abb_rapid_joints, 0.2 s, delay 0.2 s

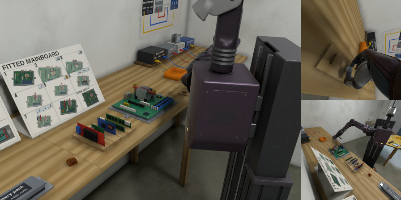R joints 64 119 -119 79 29 -15 64, 45 -742 17, -35 -35 -87, 70 -71 0, 7, tips 15 24 91, 15 51 92, 5 37 56, -8 33 51, -18 33 46. Torso joints 604. Base. Camera 214 763 651, 3 -90 -43, -100 -5 5
MoveAbsJ [63.8,119.2,-119.5,79.2,29.5,-15.2,63.5], vmax, fine, tool0;
g_MoveTo 7.3;
Set_thumb [14.6,24.0,91.0];
Set_index [14.9,51.1,92.0];
Set_middle [5.2,36.6,56.0];
Set_ring [-8.2,33.4,50.9];
Set_little [-17.7,32.7,45.8];
Set_torso [603.7];
Set_base [0.0,0.0,0.0];

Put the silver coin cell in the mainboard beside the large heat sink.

MoveAbsJ [59.1,120.1,-115.8,80.5,31.9,-14.5,62.8], vmax, fine, tool0;
g_MoveTo 0.0;
Set_thumb [15.4,32.5,87.1];
Set_index [16.7,42.4,87.7];
Set_middle [5.2,36.6,53.6];
Set_ring [-8.2,33.3,48.7];
Set_little [-17.5,33.2,44.7];
Set_base [-0.1,0.0,0.0];
